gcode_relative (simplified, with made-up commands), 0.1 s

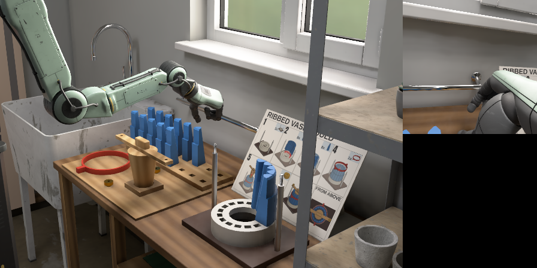R 685 -156 232, 34 30 -89, 73 -68 5, 22, tips 19 27 148, 20 85 150, 8 53 89, -14 49 80. Camera -701 -1155 814, 75 56 -35, 59 -80 0

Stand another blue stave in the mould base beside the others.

G91 G1 X7.9 Y13.2 Z-3.3 A-0.5 B0.3 C5.6 S22.2
